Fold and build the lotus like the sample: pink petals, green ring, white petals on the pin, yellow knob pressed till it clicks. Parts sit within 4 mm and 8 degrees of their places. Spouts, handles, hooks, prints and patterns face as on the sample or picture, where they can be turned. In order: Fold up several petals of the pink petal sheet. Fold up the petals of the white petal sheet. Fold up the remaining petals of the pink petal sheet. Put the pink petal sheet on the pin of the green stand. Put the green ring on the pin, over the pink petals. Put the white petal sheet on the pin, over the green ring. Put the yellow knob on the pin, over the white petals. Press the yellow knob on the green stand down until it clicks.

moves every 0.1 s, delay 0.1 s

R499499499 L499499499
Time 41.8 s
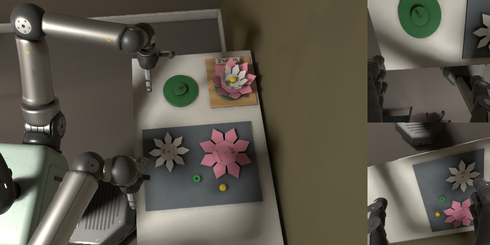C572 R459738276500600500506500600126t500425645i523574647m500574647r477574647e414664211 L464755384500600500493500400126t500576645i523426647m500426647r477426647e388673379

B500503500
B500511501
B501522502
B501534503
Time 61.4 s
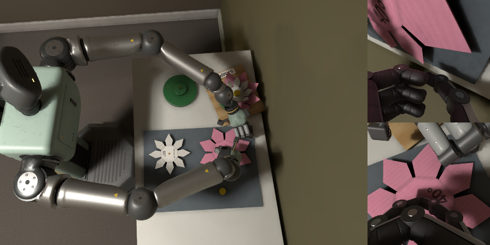C572 R545813318513586550597500475000t500480637i523460543m500489643r477460540e462735260 L568812335554562443526552581000t500500645i523489608m500489608r477489608e463748412

R498507500 L495507499e502502495
R498504499 L496508497
R498503499m500512379 L497508496
Rt500517498 L497505493
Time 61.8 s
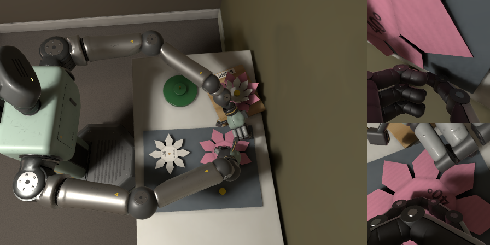C572 R545814318513586550597500475000t500480637i523460543m500489642r477460540e462736260 L567816334554562443526552581000t500500645i523489608m500489608r477489608e463749411

L496501491
Rt500514498 L495498488
Rt500517498 L495496488
Rt500515498 L495489491t500499500
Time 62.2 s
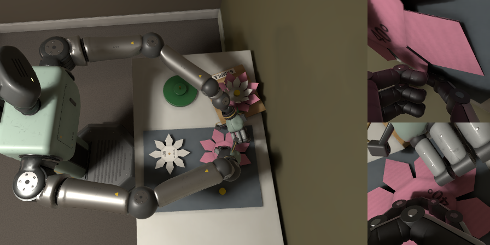C572 R545814318513586550597500475000t500480637i523460543m500489642r477460540e462737260 L565816329554562443527552581000t500500645i523489608m500489608r477489608e463749409

Rt500517498 L495482496
Rt500515498 L490479497
Rt500515497 L486481495t500499500
Rt500517497 L490488496
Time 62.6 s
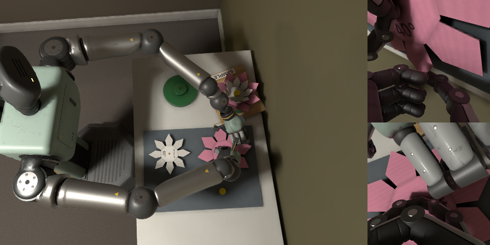C572 R545814318513586550597500475000t500480637i523460543m500489642r477460540e462736260 L561808327555561443527552581000t500500645i523489608m500489608r477489608e463745413

Rt500515498 L498496499
Rt500517498 L512497505500499502500
Rt500515498 L522495511500498504500
Rt500517498 L512498519500495508500
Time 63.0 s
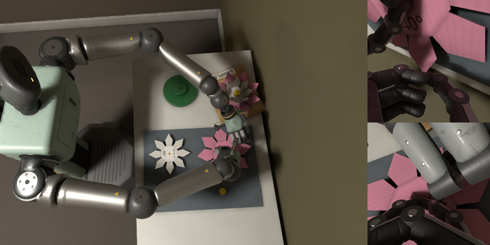C572 R545814318513586550597500475000t500480637i523460543m500489642r477460540e462737260 L566807329553563444524553582000t500500645i523489608m500489608r477489608e464744409

Rt500515498 L497503526501492511500
Rt500517498 L488506531501490513500
Rt500515498 L484507530500490514500
Rt500517498 L479508524500490514500e499494511
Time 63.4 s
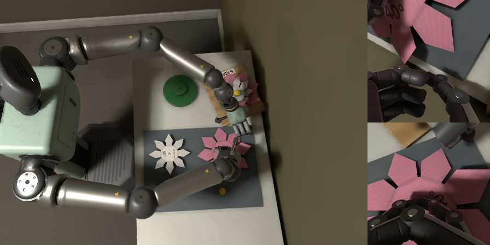C572 R545814318513586550597500475000t500480637i523460543m500489642r477460540e462737260 L563809342548573451503555583000t500500645i523489608m500489608r477489608e463742414

Rt500515498 L475508519501490514500
Rt500517496 L472509517501490514500
Rt500518497 L473511516501491513500
Rt500516498 L482512509500494508500t500501500
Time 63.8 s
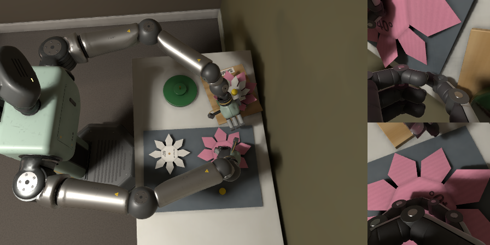C572 R545814318513586550597500475000t500480637i523460543m500489642r477460540e462736260 L551813349538583459478552583000t500499645i523489608m500489608r477489608e461739419

Rt500515498 L492514501
L498510494
Rt500517498 L500505490
L500504485
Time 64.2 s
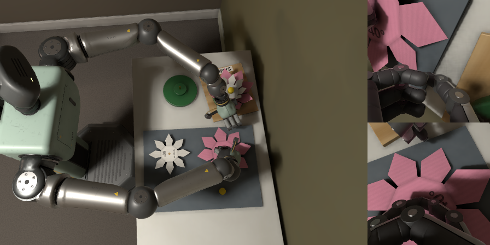C572 R545814318513586550597500475000t500480637i523460543m500489642r477460540e463737260 L550816347537584459476551583000t500500645i523489608m500489608r477489608e462741418

L500500485
Rt500515498 L499490489499500499500
Rt500517496 L497482491
Rt500518497 L495479489
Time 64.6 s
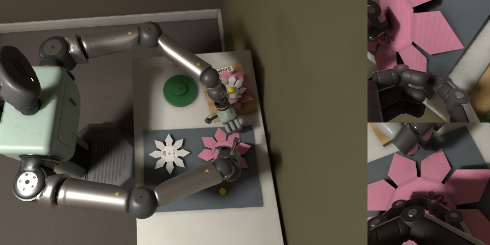C572 R545815318513586550597500475000t500480637i523460543m500489642r477460540e462736260 L550812343537583459476552582000t500500645i523489608m500489608r477489608e463740416

Rt500515498 L494481486
Rt500517498 L496488490
Rt500515498 L498494499
Rt500517498 L504496514
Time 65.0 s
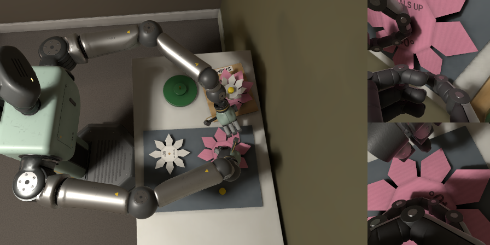C572 R545814318513586550597500475000t500480637i523460543m500489642r477460540e462736260 L549807340537583459477552582000t500500645i523489608m500489608r477489608e463737415

Rt500515498 L509495525e498494505
Rt500517496 L507497520
Rt500518497 L502498508
Rt500516498
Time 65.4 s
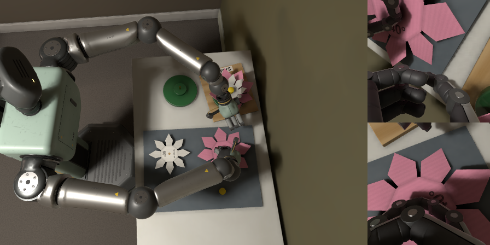C572 R545815318513586550597500475000t500480637i523460543m500489642r477460540e462737260 L552806346537583458477552582000t500500645i523489608m500489608r477489608e462735417

Rt500517498
Rt500516498
Rt500518497
Rt500516498 L499500499
Rt500518498
Rt500515498 L499500499
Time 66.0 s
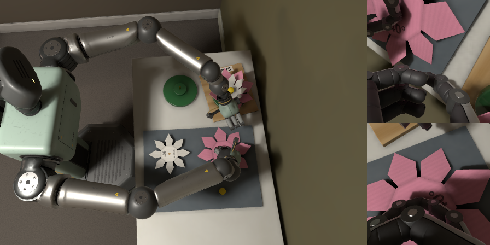C572 R545815318513586550597500475000t500479638i523460543m500488642r477460540e462737260 L552806346538583458477552582000t500500645i523489608m500489608r477489608e462735417

Rt500518498
Rt500515498
Rt500516497
Rt500518498 L498501502499500502500
R497503499t500518497 L497505506498500506500
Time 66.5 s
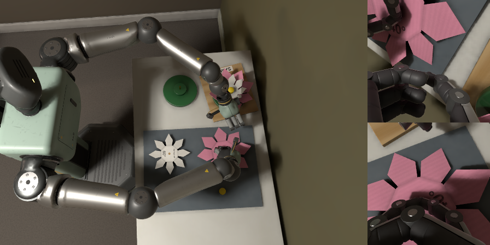C572 R545815318513586550597500475000t500479637i523460543m500488642r477460540e462737260 L551807347536583458476552582000t500500645i523489608m500489608r477489608e462736417

R497504499t500516498 L488509510497501508500
R498505499t500518496 L475511513496500508500
Rt500518498e501500505 L465512513496500509500
R497505499t500516498 L462512509496500509500
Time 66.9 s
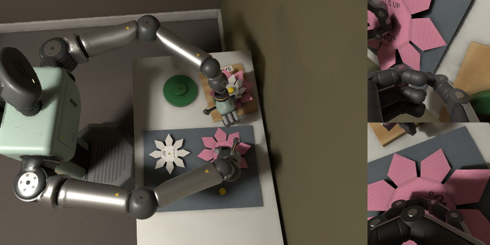C572 R545815318513586550597500475000t500479637i523460543m500488641r477460540e462737260 L543810351526585454470553579000t500500645i523489608m500489608r477489608e460738424

L469515504497500507500
Rt500518498 L484513500
Rt500519497 L496509495
Rt500516498 L500506492
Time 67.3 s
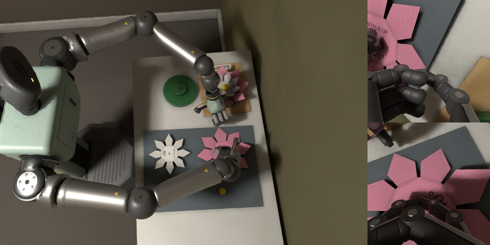C572 R545815318513585550597500475000t500479638i523460543m500488641r477460540e462736260 L535816351521585452467552578000t500500645i523489608m500489608r477489608e458741428

Rt500518496 L501500488
Rt500518497 L501498487
Rt500516498 L502495487
Rt500516498 L502493488
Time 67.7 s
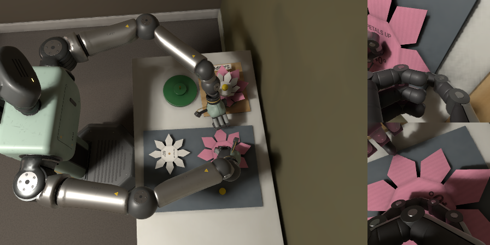C572 R545815318513586550597500475000t500479638i523460543m500488641r477460540e462736260 L536815346521585451467553578000t500500645i523489608m500489608r477489608e460741424

Rt500518498 L502488487
Rt500519497 L502482483
Rt500516498 L502482485
Rt500519496
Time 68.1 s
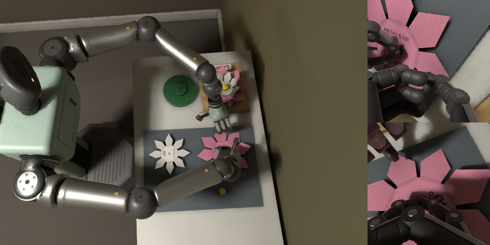C572 R545815318513585550597500475000t500479638i523460543m500488641r477460540e462736260 L537809340521585451467553578000t500500645i523489608m500489608r477489608e461739420

Rt500519497 L498494506500499500500
Rt500516498 L494491523500497500500
Rt500517497 L486492526500495500500
Rt500518498 L474500514500492500500
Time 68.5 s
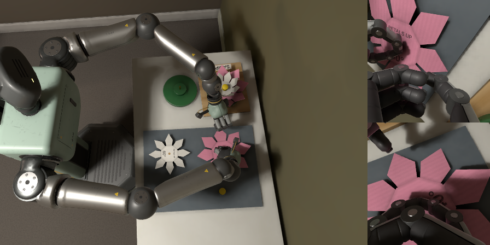C572 R545815318513586550597500475000t500479638i523460543m500488641r477460540e462736260 L533807348524585453462553576000t500500645i523489608m500489608r477489608e458738427

Rt500519497 L466508499500491500500e490509523
Rt500516498 L464511490500490500500e493509515
Rt500519496 L466512485500490500500e496510507
Rt500519497 L468514481500490500500e499512501
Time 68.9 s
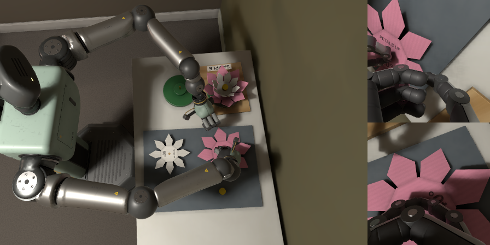C572 R545815318513586550597500475000t500478638i523460543m500488641r477460540e462736260 L520811344530585456453553571000t500500645i523489608m500489608r477489608e454742435

Rt500516498 L477513482500492500500e502509496
Rt500517497 L489512488
Rt500519498 L500507492
Rt500519497 L504504492
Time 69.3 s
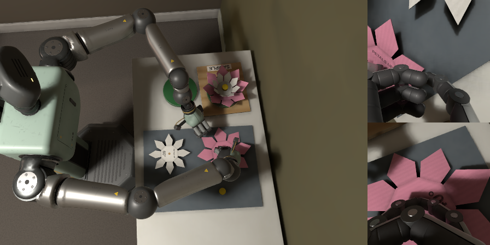C572 R545815318513586550597500475000t500478638i523460543m500488641r477460540e462736260 L515816338533585458448553567000t500500645i523489608m500489608r477489608e455745433

Rt500516498 L505500490
Rt500517497 L505498489
Rt500519496 L506494490
Rt500519497 L508487492t500499500
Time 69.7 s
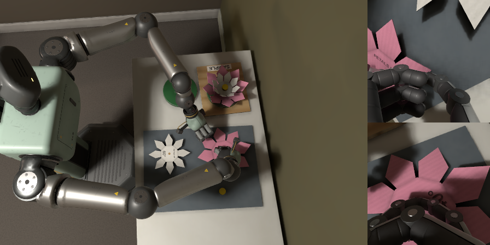C572 R545815318513586550597500475000t500478638i523460543m500488641r477460540e462736260 L517815334533585458448553567000t500501645i523489608m500489608r477489608e457745429

Rt500520497 L510482494
Rt500517498 L514480492
L513483492t500498499
Rt500517497 L507491495
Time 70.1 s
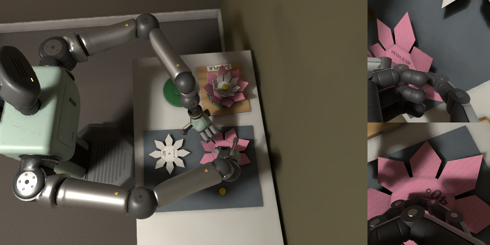C572 R545815318513586550597500475000t500478638i523460543m500488641r477460540e462736260 L523807331533585458448553567000t500501645i523489608m500489608r477489608e460741424

L494497503t500498499
L479496511
L474488515t500499500e491494523
Rt500520496 L479478513e492488517
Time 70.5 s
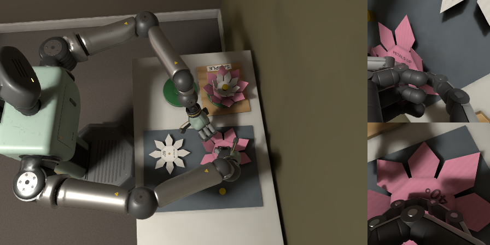C572 R545815318513586550597500475000t500478638i523460543m500487640r477460540e462736260 L516805335533585458448553567000t500499645i523489608m500489608r477489608e457739430

L488478507e495489510
Rt500520497 L495489502t500501500e499496502
Le500498500
Rt500517498
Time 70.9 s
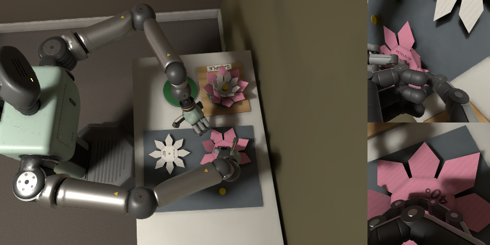C572 R545815318513586550597500475000t500478638i523460543m500487640r477460540e462736260 L513800337533585458448553567000t500500645i523489608m500489608r477489608e456736433

hold
Rt500519496
Rt500519497
Rt500520497 L499500500
L502503503500501500500
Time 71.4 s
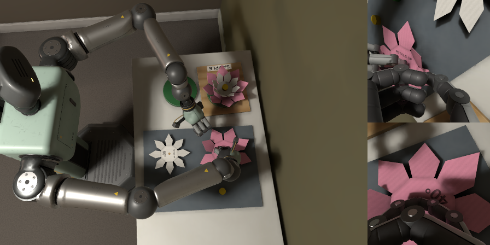C572 R545815318513586550597500475000t500478638i523460543m500487640r477460540e462736260 L513800337533585458448553567000t500500645i523489608m500489608r477489608e456736433

Rt500517498 L506508507500503500500
Rt500518497 L513515513500507500500
L518521518499510500500
Rt500520496 L521524521499511500500
